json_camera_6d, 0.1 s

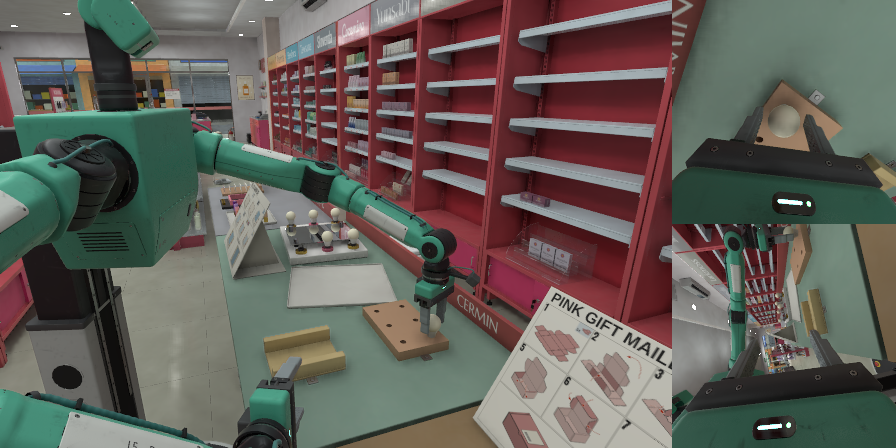R -64 257 630, 18 -15 97, 3 99 14, 74. L 245 250 1024, 2 95 30, -70 22 -67, 60. Base. Camera 618, -2 -95 -30
{"right": {"position": [-0.064, 0.257, 0.630], "rotation": [0.983, -0.001, -0.186, 0.028, 0.989, 0.145], "gripper": 0.074}, "left": {"position": [0.245, 0.250, 1.024], "rotation": [0.709, 0.201, -0.676, -0.705, 0.224, -0.673], "gripper": 0.060}, "base": [0.000, 0.000, 0.000]}

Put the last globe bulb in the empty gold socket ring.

{"right": {"position": [-0.064, 0.257, 0.630], "rotation": [0.983, -0.001, -0.185, 0.028, 0.989, 0.145], "gripper": 0.074}, "left": {"position": [0.244, 0.255, 1.025], "rotation": [0.709, 0.199, -0.676, -0.705, 0.226, -0.673], "gripper": 0.060}, "base": [0.000, 0.000, 0.000]}
